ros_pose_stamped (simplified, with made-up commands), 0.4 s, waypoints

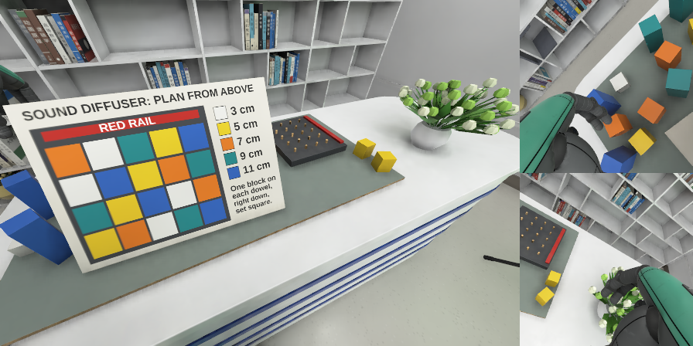R 579 -467 403, -1 1 -100, 98 20 -1, 63, tips 15 8 125, 24 86 126, 6 85 125, -10 40 66, -21 39 59. L 569 450 212, -34 -7 -94, -90 -27 35, 62, tips 15 -8 124, 24 -86 126, 7 -86 125, -10 -40 66, -22 -39 59. Base. Head 0 22. Camera 245 0 385, 75 0 -67, 0 -100 0
right_pose: {position: {x: 0.5788, y: -0.4675, z: 0.4027}, orientation: {x: -0.633, y: -0.774, z: 0.001, w: 0.007}}
right_gripper: {position: 0.0627}
right_thumb: {thumb_x: 0.0150, thumb_y: 0.0078, thumb_z: 0.1247}
right_index: {index_x: 0.0236, index_y: 0.0857, index_z: 0.1256}
right_middle: {middle_x: 0.0060, middle_y: 0.0853, middle_z: 0.1253}
right_ring: {ring_x: -0.0101, ring_y: 0.0398, ring_z: 0.0659}
right_little: {little_x: -0.0215, little_y: 0.0393, little_z: 0.0595}
left_pose: {position: {x: 0.5685, y: 0.4502, z: 0.2120}, orientation: {x: 0.788, y: -0.589, z: -0.117, w: 0.134}}
left_gripper: {position: 0.0624}
left_thumb: {thumb_x: 0.0151, thumb_y: -0.0082, thumb_z: 0.1244}
left_index: {index_x: 0.0238, index_y: -0.0856, index_z: 0.1255}
left_middle: {middle_x: 0.0068, middle_y: -0.0856, middle_z: 0.1253}
left_ring: {ring_x: -0.0097, ring_y: -0.0403, ring_z: 0.0664}
left_little: {little_x: -0.0217, little_y: -0.0388, little_z: 0.0593}
base: {forward: 0.0000, left: 0.0000, turn_left: 0.000}
head: {pan: 0.000, tilt: 0.376}

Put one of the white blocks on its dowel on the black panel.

right_pose: {position: {x: 0.5790, y: -0.4678, z: 0.4025}, orientation: {x: -0.633, y: -0.774, z: 0.001, w: 0.007}}
right_gripper: {position: 0.0629}
right_thumb: {thumb_x: 0.0150, thumb_y: 0.0076, thumb_z: 0.1247}
right_index: {index_x: 0.0237, index_y: 0.0853, index_z: 0.1255}
right_middle: {middle_x: 0.0060, middle_y: 0.0855, middle_z: 0.1253}
right_ring: {ring_x: -0.0102, ring_y: 0.0402, ring_z: 0.0650}
right_little: {little_x: -0.0208, little_y: 0.0393, little_z: 0.0589}
left_pose: {position: {x: 0.5238, y: 0.4573, z: 0.1777}, orientation: {x: 0.637, y: -0.761, z: -0.080, w: 0.094}}
left_gripper: {position: 0.0628}
left_thumb: {thumb_x: 0.0152, thumb_y: -0.0079, thumb_z: 0.1244}
left_index: {index_x: 0.0237, index_y: -0.0857, index_z: 0.1255}
left_middle: {middle_x: 0.0068, middle_y: -0.0858, middle_z: 0.1253}
left_ring: {ring_x: -0.0098, ring_y: -0.0405, ring_z: 0.0662}
left_little: {little_x: -0.0215, little_y: -0.0388, little_z: 0.0592}
